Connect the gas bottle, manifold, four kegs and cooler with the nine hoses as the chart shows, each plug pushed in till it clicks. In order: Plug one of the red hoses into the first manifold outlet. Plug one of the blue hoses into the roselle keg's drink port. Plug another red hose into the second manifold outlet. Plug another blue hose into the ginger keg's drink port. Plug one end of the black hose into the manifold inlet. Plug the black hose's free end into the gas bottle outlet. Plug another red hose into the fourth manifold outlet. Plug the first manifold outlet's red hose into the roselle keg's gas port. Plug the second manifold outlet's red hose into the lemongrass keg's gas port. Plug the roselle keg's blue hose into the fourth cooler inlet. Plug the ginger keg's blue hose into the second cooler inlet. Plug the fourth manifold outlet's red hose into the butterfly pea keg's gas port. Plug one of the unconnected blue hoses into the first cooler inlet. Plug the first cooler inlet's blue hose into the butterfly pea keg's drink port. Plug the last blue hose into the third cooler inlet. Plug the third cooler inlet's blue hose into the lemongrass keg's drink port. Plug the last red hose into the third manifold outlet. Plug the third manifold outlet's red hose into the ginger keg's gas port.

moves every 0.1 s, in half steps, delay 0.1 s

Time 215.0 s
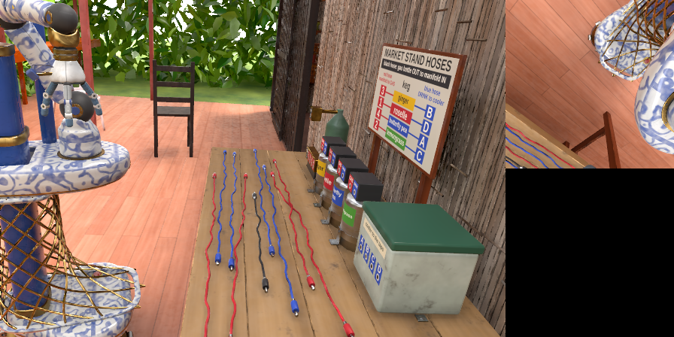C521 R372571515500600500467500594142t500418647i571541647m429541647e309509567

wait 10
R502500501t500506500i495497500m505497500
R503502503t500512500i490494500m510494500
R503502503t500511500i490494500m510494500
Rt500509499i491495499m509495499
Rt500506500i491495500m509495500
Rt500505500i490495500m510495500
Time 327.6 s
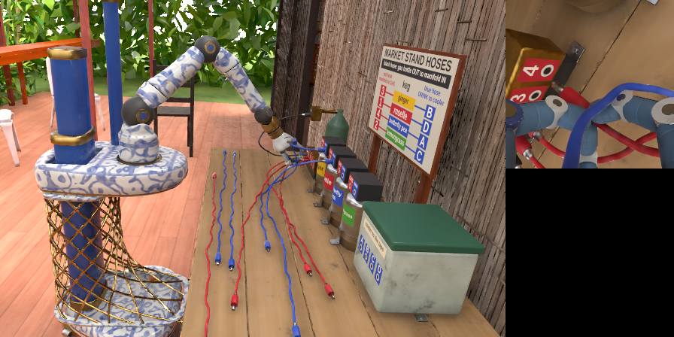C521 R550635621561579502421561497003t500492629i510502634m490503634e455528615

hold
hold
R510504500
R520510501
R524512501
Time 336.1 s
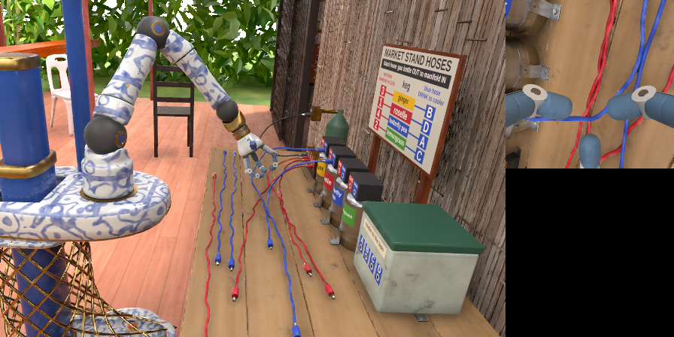C521 R515621551558579482425561524032t500476633i520512633m479512632e421514552

B499488500
hold
hold
hold
hold
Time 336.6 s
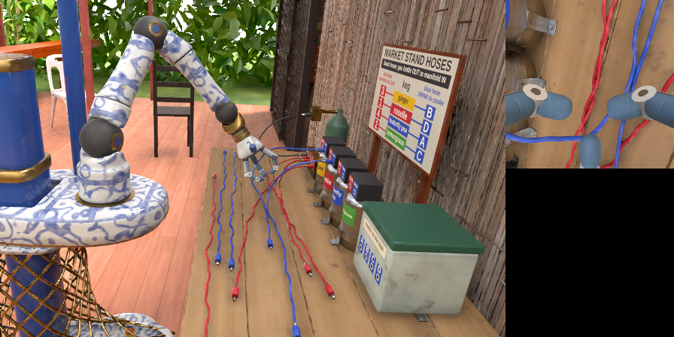C521 R515621545558579482425561524032t500476633i520512633m479512632e421514546

hold
hold
R505502482500506500500
R513506462500512500500t500503498i496498498m503498498
R520510443500518500500t500502500i498499500m502499500
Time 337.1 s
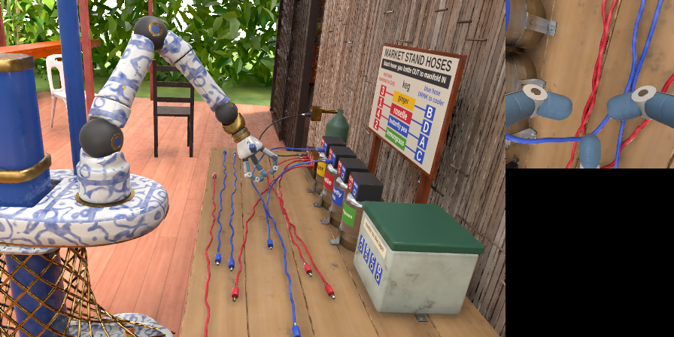C521 R515621543558579480425561526032t500476633i520512633m479512632e422515546

R524512429500524500500t500501499i498499499m502499499
R527514415500534500500t500504498i495497497m505497497
R531516403500540500500t500499500i499499500m500499500e556516484
R537518395500546500500t500503499i496497498m504498499e567518472
R539520387500552500500t500499502i503501502m499501503e577524464
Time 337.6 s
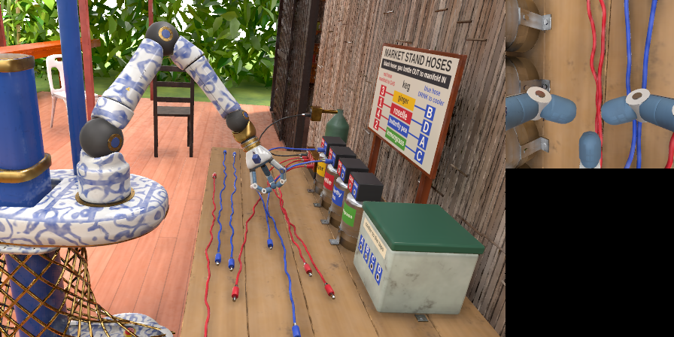C521 R521625524551579467434561544022t500480631i516509630m483510630e431518544

R540520385500554500500t500501500i499499500m501499500e579530458
R540520383500554500500t500499502i503502502m498501502e580536449
R540520381500554500500t500499501e580538437
R538520383500550500500e578540428
R537520393500544500500e568544430
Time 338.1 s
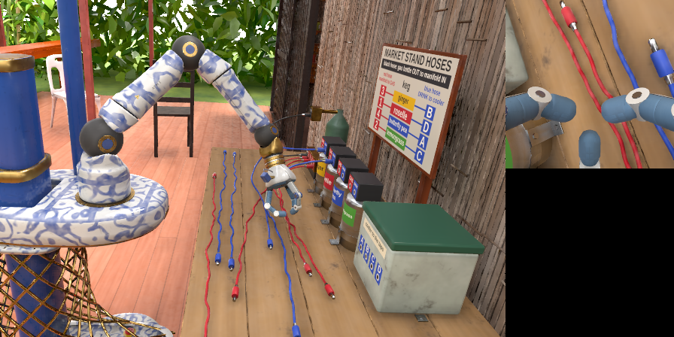C521 R531630493529579446462561569025t500479633i517510632m482510632e452526532

R533524405500538498500e560548436
R526532425500528498500e548546446
R518538441500520500500e541544461
R509540468500510500500e529536475
R504538488e517524483
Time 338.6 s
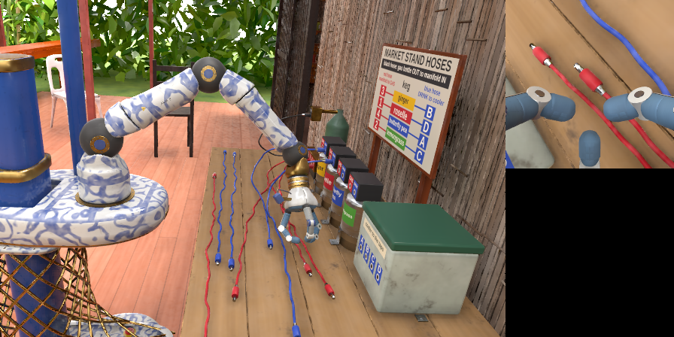C521 R538639469510579440486561578026t500479633i518510632m482510633e469540515

R500522498e508512492
R500508500e504504496
hold
hold
R502500498500486500500t500498500i502501500m498501500
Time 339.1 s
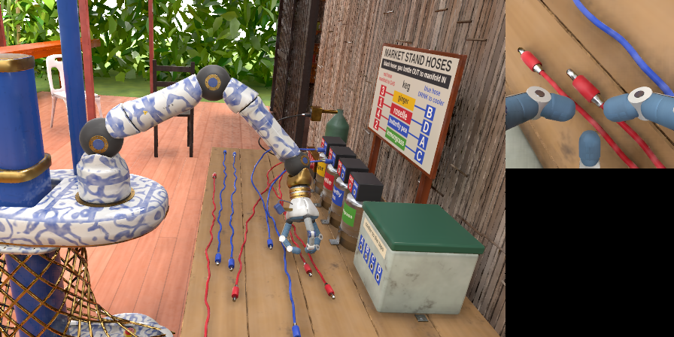C521 R538643468510579439487561578026t500479633i518510632m482510633e470542513

R504502494500472500500
R504504494498466498500
R504506496498464498500
R502508498500464500500
R500506496500466500500
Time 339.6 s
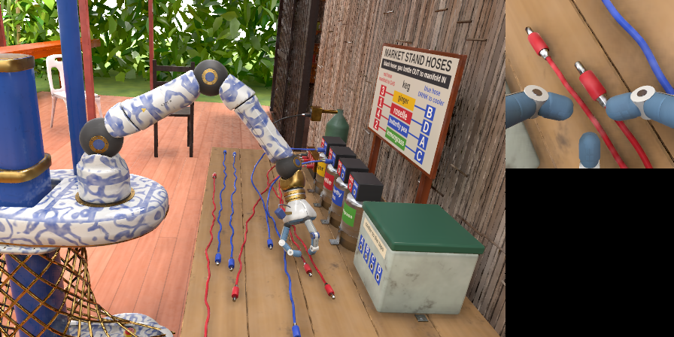C521 R540644467524578443470562572030t500477633i520511633m480511633e468538514

R500506496500466500500
R500508498500464500500
R500508498500464500500
R498508498500466500500
R496512498500468500500
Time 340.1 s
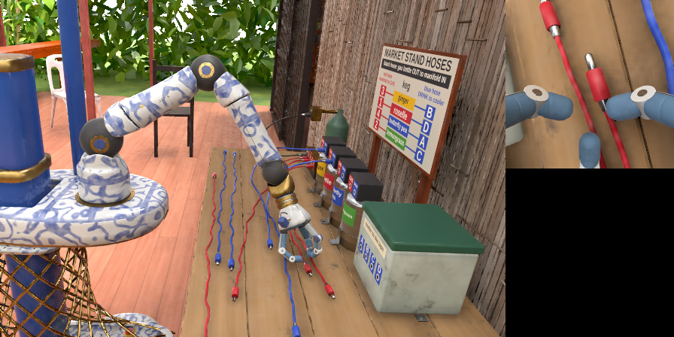C521 R540647467541579453448562559030t500477633i520511633m480512633e466536516

R498516498500470500500
R500514500500482500500
R502512500500496498500
R498512498500514500500
R496506498500528500500
